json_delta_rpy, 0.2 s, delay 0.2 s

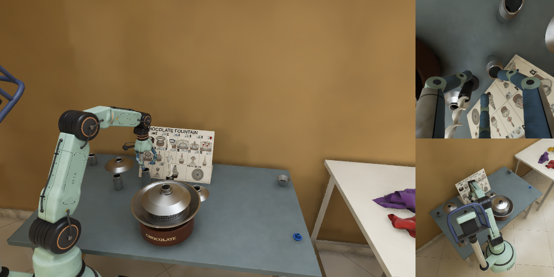R 489 -147 161, 0 -1 -100, 100 2 0, 54, tips 0 -35 146, 30 18 147, -30 17 146. Base. Camera -596 -556 913, 88 7 -47, 10 -99 4

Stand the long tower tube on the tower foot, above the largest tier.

{"arm": {"position": {"x": 3.5, "y": 1.4, "z": -2.3}}}
